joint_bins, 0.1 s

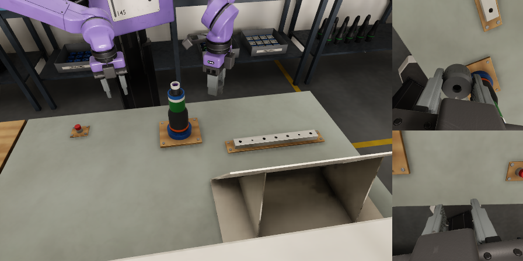R joints 136 50 39 125 -51 -77 95, 411 -209 137, 0 0 -100, -25 -97 0, 42. L joints 117 3 46 62 -20 -84 96, 602 51 168, 1 0 -100, 52 -85 1, 45. Torso joints 735. Base. Camera 1082 -317 601, -59 36 -72, 53 85 -2

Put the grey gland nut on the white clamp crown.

128 128 128 128 129 128 128 114 133 119 127 120 141 119 161 96 127 128 128 128
